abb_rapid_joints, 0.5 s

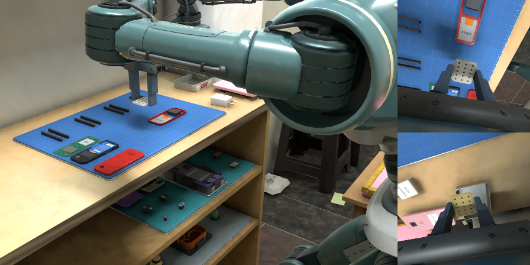R joints 96 29 -103 56 -84 88 -62, 606 -265 81, -1 -9 -100, 100 -4 -1, 40. L joints 94 15 -94 75 94 -89 149, 522 44 89, 0 0 -100, -100 0 0, 40. Torso joints 309. Base. Camera -154 793 458, 52 -75 -41, -82 -57 1
T_ROB_R: MoveAbsJ [96.4,28.6,-103.0,55.5,-84.0,87.6,-61.8], vmax, fine, tool0;
T_ROB_R: g_MoveTo 40.3;
T_ROB_L: MoveAbsJ [93.9,15.4,-93.7,75.1,94.4,-88.6,149.3], vmax, fine, tool0;
T_ROB_L: g_MoveTo 40.5;
Set_torso [309.0];
Set_base [0.0,0.0,0.0];

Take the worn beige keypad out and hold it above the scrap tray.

T_ROB_R: MoveAbsJ [94.5,27.8,-103.2,46.1,-84.6,86.7,-69.8], vmax, fine, tool0;
T_ROB_R: g_MoveTo 37.8;
T_ROB_L: MoveAbsJ [90.9,-7.3,-94.7,51.1,93.7,-86.8,147.9], vmax, fine, tool0;
T_ROB_L: g_MoveTo 38.4;
Set_torso [307.8];
Set_base [-0.2,0.0,0.0];
